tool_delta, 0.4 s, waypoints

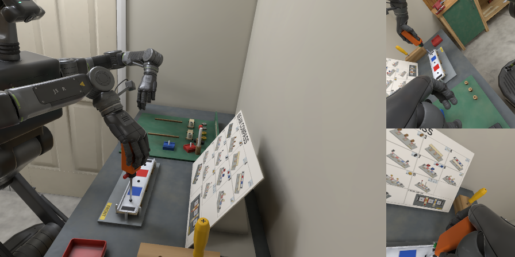R -122 402 623, 5 100 3, 85 -2 -53, 36, tips 13 21 124, 20 71 125, 5 73 125, -12 74 120, -28 68 109. L -177 431 1097, 0 100 -1, 6 1 100, 25, tips 15 -26 125, 24 -67 125, 6 -67 125, -10 -40 66, -21 -39 59. Base. Camera 593, 5 43 90, 99 -11 0

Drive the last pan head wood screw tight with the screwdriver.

R498500509501500502485t511544482i500476492m499486496r500490498l500500500 L500500500500500500499t500499499m500500500r500500500l500500500 B500500500
